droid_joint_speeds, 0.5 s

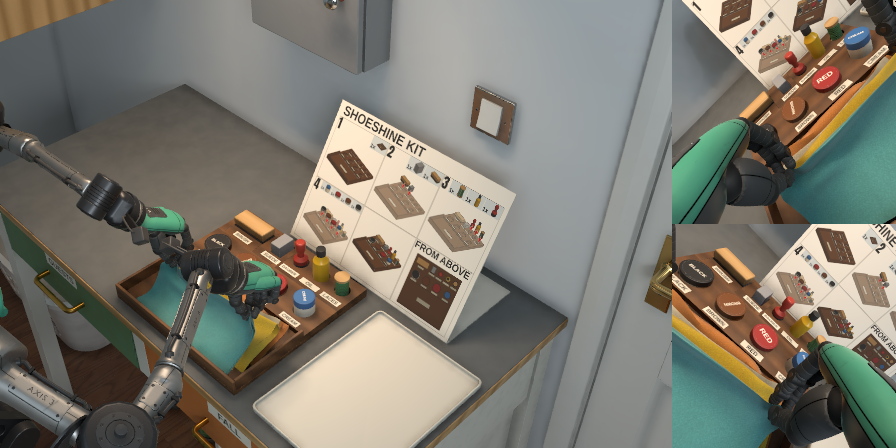R joints 43 66 -41 114 53 -62 29, 520 -263 85, 1 0 -100, 98 21 1, 0, tips 16 34 124, 22 47 124, 5 43 123, -10 43 56, -22 42 51. L joints 83 18 -89 102 40 -84 81, 488 -65 82, -1 1 -100, -100 9 1, 0, tips 17 -49 122, 23 -62 124, 7 -60 124, -10 -43 56, -22 -42 51. Torso joints 241. Base. Camera -87 -1133 1172, 52 56 -65, 74 -68 1

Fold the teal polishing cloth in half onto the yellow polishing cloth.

[0.07, -0.19, -0.05, -0.24, -0.06, 0.02, -0.12, 1.00, 0.000, 0.000, 0.000, 0.000, 0.000, 0.000, 0.000, 0.000, 0.000, 0.000, 0.000, 0.000, 0.000, 0.000, 0.000, -0.04, -0.04, -0.01, -0.22, -0.03, 0.15, -0.10, 1.00, 0.000, 0.000, 0.000, 0.000, 0.000, 0.000, 0.000, 0.000, 0.000, 0.000, 0.000, 0.000, 0.000, 0.000, 0.000, 0.000, 0.000, 0.000, 0.000]
